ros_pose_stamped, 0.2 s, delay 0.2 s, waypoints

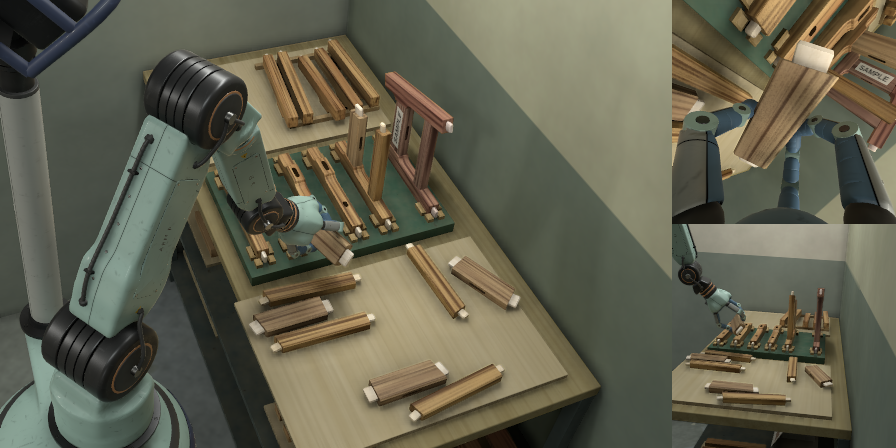R 444 262 151, 65 25 -72, 69 21 70, 35, tips 0 -40 147, 7 17 139, -6 17 139. Base. Camera -34 -730 1315, 31 62 -72, 92 -39 7
pose: {position: {x: 0.4438, y: 0.2624, z: 0.1509}, orientation: {x: 0.542, y: 0.751, z: 0.316, w: 0.203}}
gripper: {position: 0.0350}
thumb: {thumb_x: 0.0000, thumb_y: -0.0403, thumb_z: 0.1466}
index: {index_x: 0.0067, index_y: 0.0168, index_z: 0.1388}
middle: {middle_x: -0.0064, middle_y: 0.0169, middle_z: 0.1389}
base: {forward: 0.0000, left: 0.0000, turn_left: 0.000}

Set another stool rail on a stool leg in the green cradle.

pose: {position: {x: 0.4865, y: 0.3585, z: 0.1701}, orientation: {x: 0.698, y: 0.496, z: 0.492, w: 0.154}}
gripper: {position: 0.0201}
thumb: {thumb_x: 0.0000, thumb_y: -0.0022, thumb_z: 0.1315}
index: {index_x: -0.0060, index_y: -0.0037, index_z: 0.1272}
middle: {middle_x: 0.0058, middle_y: -0.0038, middle_z: 0.1272}
